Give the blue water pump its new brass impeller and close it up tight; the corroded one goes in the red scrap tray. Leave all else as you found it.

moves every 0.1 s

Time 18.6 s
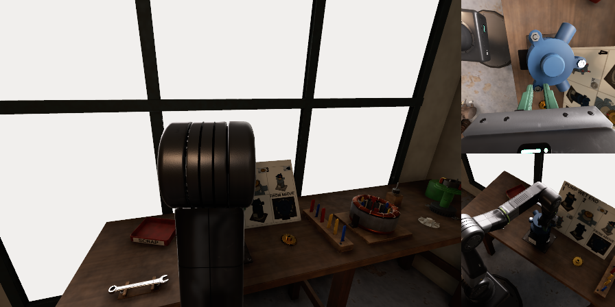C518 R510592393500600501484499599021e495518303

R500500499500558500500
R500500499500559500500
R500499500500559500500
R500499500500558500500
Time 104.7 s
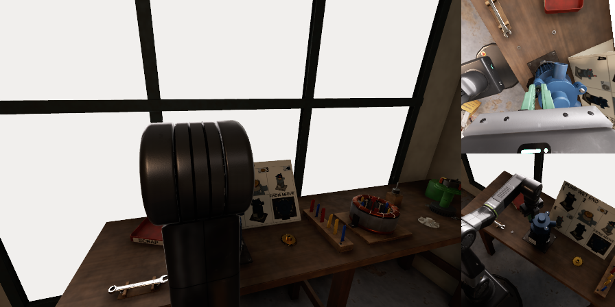C518 R486592388500600500501500600012e492517297

R499499499500442500500
R499499499500442500500
R499499499500442500500
R499499499500442500500
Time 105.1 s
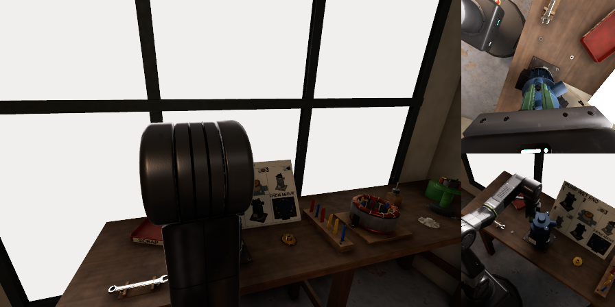C518 R486591388501600500424500565012e492517297

R499499499500446501500
R500499499500466501500
R500499499500487500500
hold
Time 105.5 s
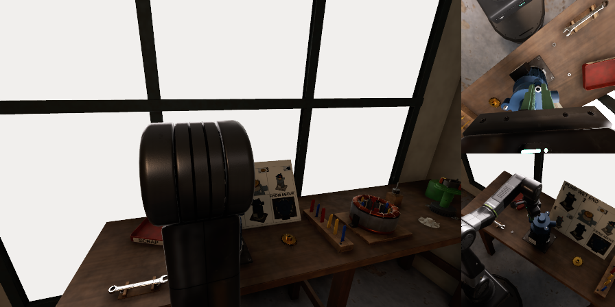C518 R486591388500600500404500529012e492517297

hold
R500493499500502500500
R499484500500504500500
R496474503500510500500
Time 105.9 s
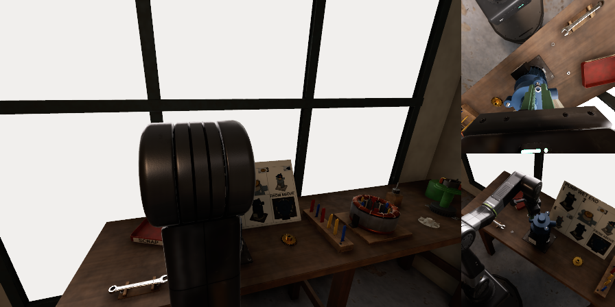C518 R486587388500600500406500533012e492517296

R491469509500519500500
R479475522500529500500
R468487534500537500500
R463502539500542500500
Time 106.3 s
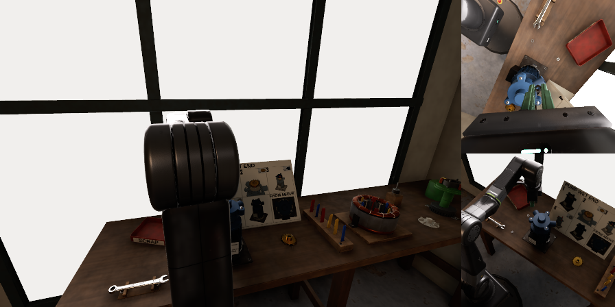C518 R476578399501600500431501572012e489518305

R464515538500544501500
R469525533501545501500
R474533528501545500500
R479538522501545500500
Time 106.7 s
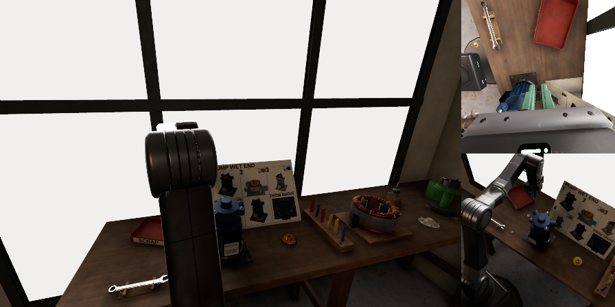C518 R463590413501600500491500600012e481523321

R483542518501545501500
R487545513501545501500
R489548511500545500500
R492551508500545500500
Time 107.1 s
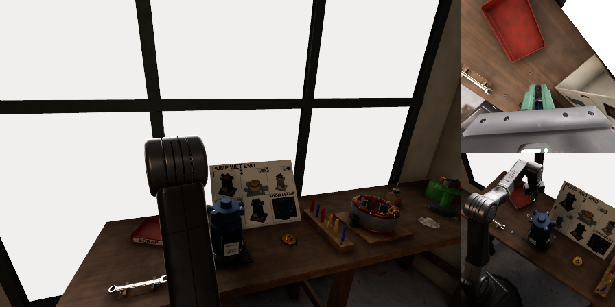C518 R457611419500600500555500583012e476528330

R494554506501545500500
R496555504501542500500
R497554503500538501500
R499546501500530501500
